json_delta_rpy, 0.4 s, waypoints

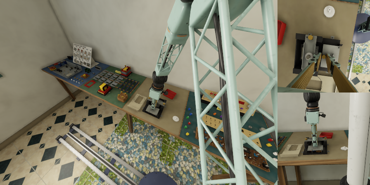R 578 370 62, 0 0 -100, -100 0 0, 24. Camera 50 248 782, 61 33 -72, 48 -88 0

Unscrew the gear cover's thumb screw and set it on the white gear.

{"arm": {"position": {"x": 0.6, "y": 0.0, "z": -0.2}, "rotation": {"roll": 0.0, "pitch": 0.0, "yaw": -37.8}}}
